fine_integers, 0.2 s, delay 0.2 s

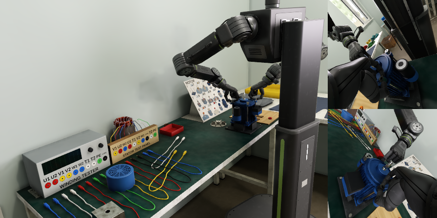R 222 -108 169, 7 8 -99, 70 71 10, 5, tips 16 27 90, 15 51 92, 6 38 53, -8 34 48, -18 34 43. L 290 7 168, -7 -8 -99, 69 72 -10, 5, tips 14 -26 90, 19 -50 92, 6 -38 53, -9 -35 47, -18 -35 43. Base. Camera -779 1151 627, 81 -50 -29, -55 -83 -8
22196,-10841,16925,11816,28672,1524,501,1586,2687,9021,1527,5126,9249,554,3771,5262,-767,3430,4826,-1833,3371,4321,29020,666,16838,-11561,-28758,1510,516,1370,-2614,9038,1887,-4996,9213,564,-3785,5295,-851,-3458,4711,-1826,-3520,4255,0,0,0

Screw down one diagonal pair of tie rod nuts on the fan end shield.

22123,-10615,16868,2038,31272,1593,960,1550,2407,9014,1527,5426,9149,555,3773,5253,-764,3430,4842,-1814,3361,4313,29163,845,16667,-1823,-31301,1541,1136,1369,-2354,9030,1766,-5573,9199,564,-3685,5595,-850,-3458,4811,-1826,-3420,4355,7,0,2
